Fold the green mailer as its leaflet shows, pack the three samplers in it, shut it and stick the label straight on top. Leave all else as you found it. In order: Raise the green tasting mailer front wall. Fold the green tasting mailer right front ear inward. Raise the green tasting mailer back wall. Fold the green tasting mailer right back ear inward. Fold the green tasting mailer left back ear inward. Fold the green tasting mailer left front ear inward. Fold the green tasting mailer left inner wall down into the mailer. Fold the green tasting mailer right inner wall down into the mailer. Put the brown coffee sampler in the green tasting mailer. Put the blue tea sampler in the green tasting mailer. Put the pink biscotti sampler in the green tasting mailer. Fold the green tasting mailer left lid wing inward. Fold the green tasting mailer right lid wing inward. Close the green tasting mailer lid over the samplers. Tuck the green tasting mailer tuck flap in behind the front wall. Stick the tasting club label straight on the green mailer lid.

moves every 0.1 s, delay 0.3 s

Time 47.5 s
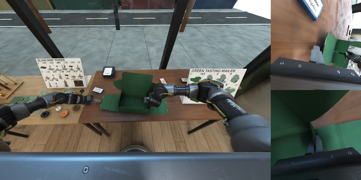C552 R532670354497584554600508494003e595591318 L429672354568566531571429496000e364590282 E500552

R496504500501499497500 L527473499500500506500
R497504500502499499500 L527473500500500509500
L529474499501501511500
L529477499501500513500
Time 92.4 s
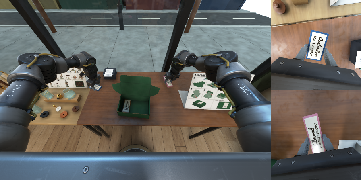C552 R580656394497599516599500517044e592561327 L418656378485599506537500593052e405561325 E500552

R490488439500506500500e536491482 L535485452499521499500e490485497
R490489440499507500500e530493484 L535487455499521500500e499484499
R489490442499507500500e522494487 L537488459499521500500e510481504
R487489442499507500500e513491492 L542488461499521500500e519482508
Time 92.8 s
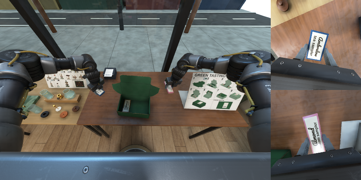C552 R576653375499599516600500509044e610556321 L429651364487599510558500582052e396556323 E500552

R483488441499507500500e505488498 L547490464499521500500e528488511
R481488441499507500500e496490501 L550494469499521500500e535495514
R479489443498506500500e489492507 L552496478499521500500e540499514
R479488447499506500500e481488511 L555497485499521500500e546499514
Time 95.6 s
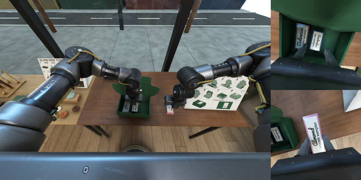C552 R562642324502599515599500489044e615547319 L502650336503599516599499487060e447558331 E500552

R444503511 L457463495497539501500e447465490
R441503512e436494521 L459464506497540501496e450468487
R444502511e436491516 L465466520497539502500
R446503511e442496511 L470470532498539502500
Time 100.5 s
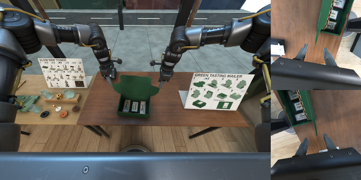C552 R545617352493600498513503599052e598524322 L463617363507600496487497401052e415526325 E500552

R489531501501497500500 L509530497501498501500
R492524501501498500470 L507524498501498500467
R496512500 L504512498
hold
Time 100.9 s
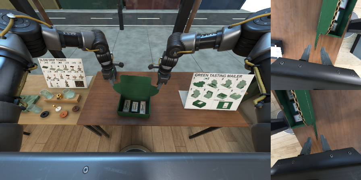C552 R543624353493600498511503599030e596528324 L465625362506600496489497401030e416530327 E500552

L500499499500500500500
hold
L500499500
R499500497500508500500 L500499496500492500500
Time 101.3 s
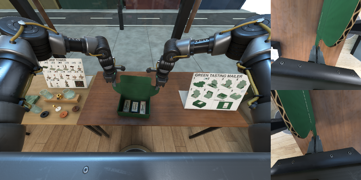C552 R542629353493600499510502599002e594533325 L466629361507600497490498401002e418534328 E500552

R497500490501523499500 L501499490502477500500
R495500485502535499500 L502499485503465500500
R493500483503539499500e501502500 L503499483503461500500e489503498
R492500484503540500500e497502501 L506500483502460499500e493503499
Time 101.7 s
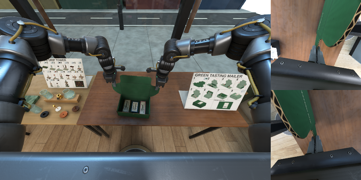C552 R541629352493600499514502599002e594533325 L466629361506600497494498400002e417534327 E500552

R490500486502541500500e493503503 L508500484502460499500
R489501488502541501500e489504504 L509501486502461498500
R487501490503540501500 L510501487502461498500
R486502491503540502500 L511501488502461498500
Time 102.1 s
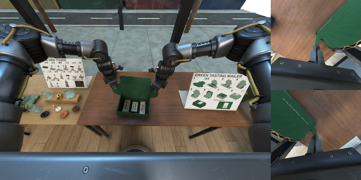C552 R539629347495600506560498580002e595534325 L467629355506600505543502410002e412536327 E500552

R485501493503540502500 L513501490502460498500
R485502495503540502500e478501505 L514501492502460497500e518499504
R485501497503540503500e474492503 L514501494502461497500e519492503
R488503495506531502500e475492502 L511502493505470497500e515494503
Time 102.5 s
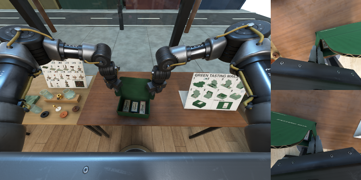C552 R534630342499599512596498528002e590536327 L471630349504599512588503452002e413539327 E500552

R493505490512516501500e477495502 L505505489511484497500
R496509486517505499500e471494502 L500508485516495497500
R498511484519501498500e458495501 L498510483519500498500e509506503
R498512484518500497500e447499500 L498512484518501498500e522502503
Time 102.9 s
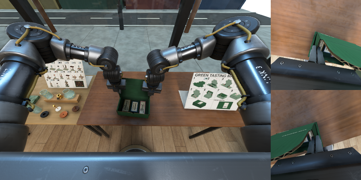C552 R528631340503598518598501480002e580534328 L476631346501598519600500498002e420538329 E500552

R499513485517498497500e436502496 L498512486517502499500e532502504
R501513488517496496500e431507492 L497512488517503500500e540504505
R502512489515494495500e428513487 L497511489515506502500e550506503
R502510491511494495500e441514486 L497509492511506503500e545504501
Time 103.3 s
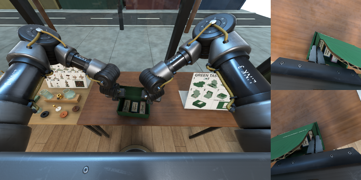C552 R528635334506590543598504479002e565533329 L475635340504590544600496498002e424540330 E500552

R501505496506497497500 L499504496505503502500e525502500
Le509501500
hold
hold
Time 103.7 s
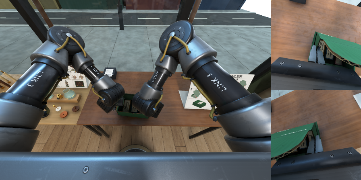C552 R528639330507580559599501487002e539536325 L474639336507580560600499490002e442542331 E500552

L500500500500500500518
hold
hold
hold
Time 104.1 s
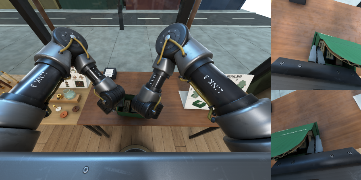C552 R528640330507580560599501487002e536538324 L474640336506580560600499491002e444542331 E500552

hold
hold
L499499498498501500504e493495500
L496490490488504499500e452480497
L492481482477507495503e409472489
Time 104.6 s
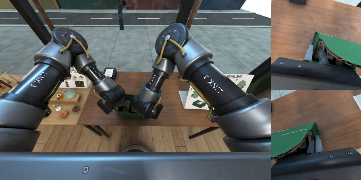C552 R528640330507580560599501487002e536538324 L474640336506580560600499491020e444542331 E500552

L488481485473503485500e380483476
R499500500500500500500 L484486492473496476504e374505463
R499500500 L482490498473491471500e384522452
L482489500472489468503e401529445
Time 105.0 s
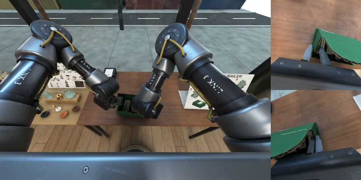C552 R528639330507580560599501487002e535537324 L472636333510588547599496487027e427536330 E500552

L483488501471488466500e422531445
L486486502471488466503e443528453
L491483503471488466500
L496481504470487466504
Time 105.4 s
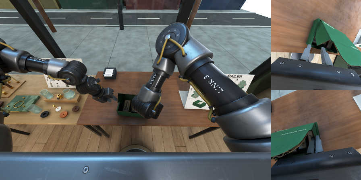C552 R528639330508580560599500487002e537537324 L466631330540590515591459505034e383541313 E500552

L501481504470487467500
L505480505471488467503
L509480504471488467500
L512483503470487467496
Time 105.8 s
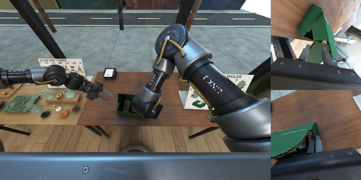C552 R528640330508580560599500487002e536538324 L462627331572569495566434536041e366553298 E500552

L516487502477491475500
L522492500488495487500
L529495500
L533500499500499499460
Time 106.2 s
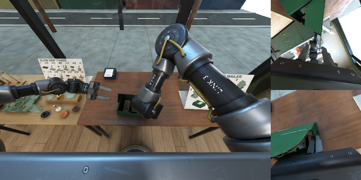C552 R528640330508580560599500487002e536538324 L465618333597521491521438576040e362569291 E500552

L526502498500500500500e511506513
L513501499e506501508
L502500500
hold
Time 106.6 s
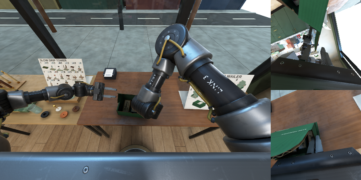C552 R528640330508580560599500487002e536538324 L476616333599509493511445583026e366577293 E500552

hold
R500500500500500500518
hold
hold
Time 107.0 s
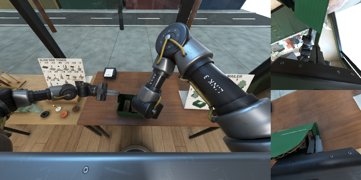C552 R528639330507580560599500487002e536537324 L479616333599509493511445583002e368577295 E500552

hold
R500500500500500500505
R500494492493499503500
R499484481482497508509
R512478482478496511500
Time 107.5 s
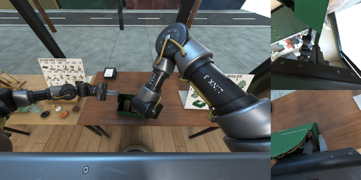C552 R528639330507580560599500487020e536538324 L479616333599509493511445583002e368577295 E500552

R534480493480496510509
R546486506483498508500
R542490516484499508509
R527494528484499508500e586506475
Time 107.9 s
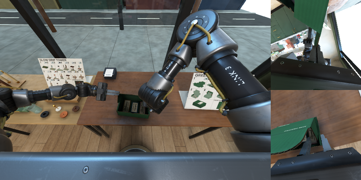C552 R529635325499590544599506489033e558530328 L479615333599509493511445583002e368577295 E500552

R511498540484498507510e550508483
R495504547485498507500e516511496
R485509547486499506512
R476516542490499504500
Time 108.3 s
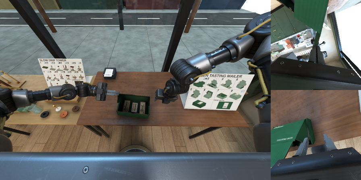C552 R543630329490596526599513489051e603530321 L478615333599509493511445583002e367577295 E500552

R467521537495500502513
R461527529
R456530525501500500510
R455534521501500500500
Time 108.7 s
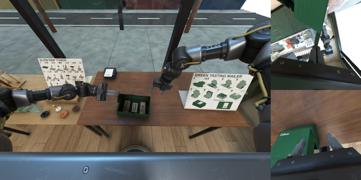C552 R540633349480598504597520488073e603535323 L479615333599509493511445583002e367577295 E500552

R457537517
R462542510
R466547503
R475541495e470528499
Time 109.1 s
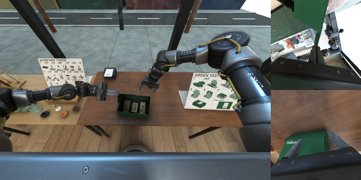C552 R524645360479598502597521488096e584546330 L479615333599509493511445583002e368577295 E500552

R486525488e486515499
R493510488
R498502493
R500500498
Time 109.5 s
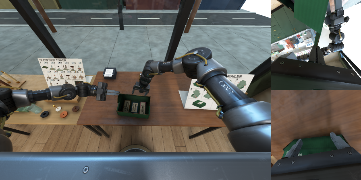C552 R510662362479598502597521488096e568560331 L479615333599509493511445583002e368577295 E500552

hold
hold
L499510490519500498500
L498519479539501495500
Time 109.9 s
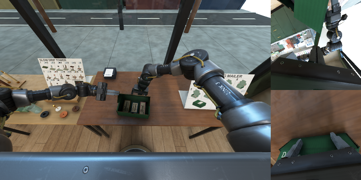C552 R509664359480598503597521487096e567561331 L479615333599509493511445583002e368577295 E500552

L497526475548501493500e498513491
L498527478549502493500e502514495
L498528482549503493500e506514500
L499529486549504493500
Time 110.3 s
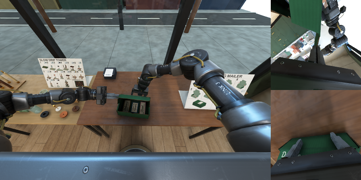C552 R509664359480598503597521487096e567561331 L478620328600506495508421560002e367579293 E500552

L499529490548505494500
L499530492548505495500
L500530496548504496500
L501529499548504496500
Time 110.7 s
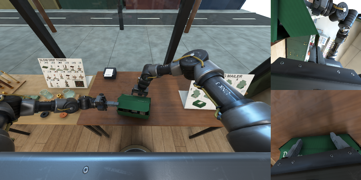C552 R509665359480598503597520487096e567561331 L477631321600500493500400497002e368584292 E500552

L501528503549504498500e519505517
L501522505542503499500e516500516
L501500504506500502500e502494506
L501477501467498504500e487490493
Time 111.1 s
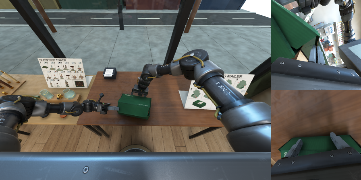C552 R509665359480598503597520487096e567561331 L477643319599499487490423436003e374590296 E500552

L501461502445496506500e479485487
L500460505445495505500e480485487
L501465509451495505500
L501473510461496504520
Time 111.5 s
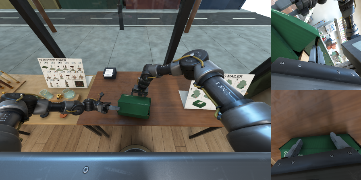C552 R509665359480598503597521487096e567561330 L477640320599500486492419442002e376589297 E500552

L501483508476497503500
hold
hold
L499500499500500499514
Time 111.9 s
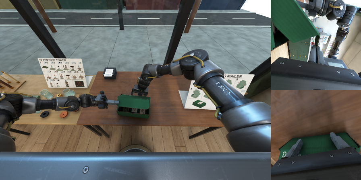C552 R509665359480598503597521488096e567561331 L478627324600501492501400502006e369584294 E500552

L493500500
L486500501501500501509
L476496502502499507500
L471490502504499515505
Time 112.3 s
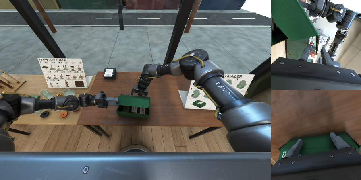C552 R509665359480598503597521487096e567561331 L478627324600500493501400506036e369583293 E500552

L479482503506498528500
L490477502509498539500e487431501
L500476501510498545500e501429514
L503479501512500546504e518431528
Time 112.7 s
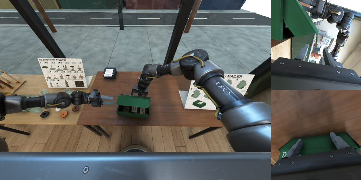C552 R509665359480598503597521487096e567561330 L469625325599510494510401503049e363576289 E500552

L507484502518508538500
L512487504524519530500
L518492504527528525500
L523495504528532522504
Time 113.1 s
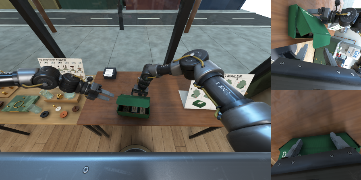C552 R509664359480598503597521487096e567561331 L467615326574568503567427489053e362549294 E500552

L526498504527533521500e559464536
L527498504527532520500e564465531
L527498504527532520500e568467526
L526498503527532520505
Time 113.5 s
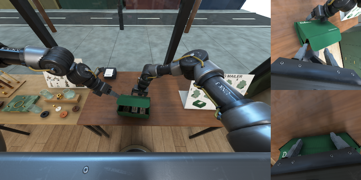C552 R509665359480598503597520487096e567561330 L475613327550586509572465440057e380532309 E500552

L525498503527532520500
L526498503528532519500
L526499504528532520500
L524499503525530518500e572486500
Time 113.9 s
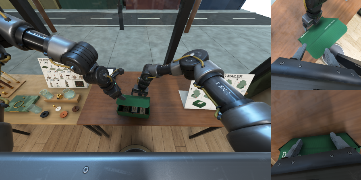C552 R509664359480598503597521487096e567561331 L485612329532591525540512409062e407519320 E500552

L516499502516519512500e548491498
L506499501507508505500
hold
hold
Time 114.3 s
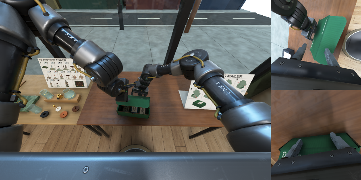C552 R508665359480598503597521487096e567561330 L495611330524585546491549414062e436512323 E500552

hold
L501500499
L501501498
L500510496
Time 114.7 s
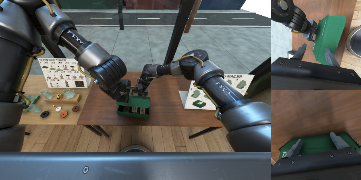C552 R509665359480598503597520487096e567561330 L496611331524584548488552415062e442511322 E500552

L499520494
L499526493
L500526493
L500526491
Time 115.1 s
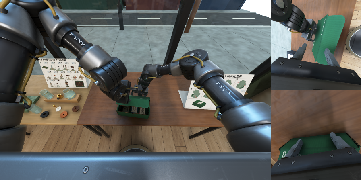C552 R509665359480598503597521487096e567561331 L496614330524585548488551415062e442512323 E500552

L499526490
L499529490
L499531491e518529505
L499530495e511530505
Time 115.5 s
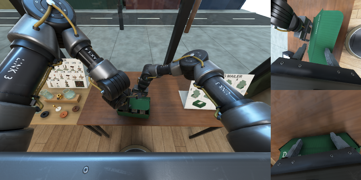C552 R509665359480598503597521487096e567561331 L496625326524585548488551415062e448522326 E500552

L500527501e502528505
L500524508
L501519514
L501514517
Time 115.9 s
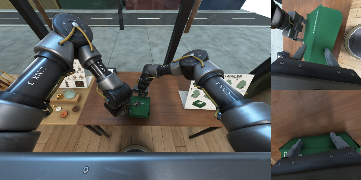C552 R509665359480598503597521487096e567561331 L495636323524585548488551415063e453533329 E500552

L502509517
L501508510
L501509503
L500511498
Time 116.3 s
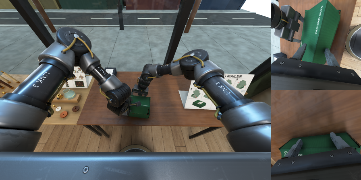C552 R509664359480598503597521487096e567561331 L496643328524585547488551415063e448542331 E500552

L499511497499499500500
L498511494489499501500
L498509492479500503500
L499509492474500503497
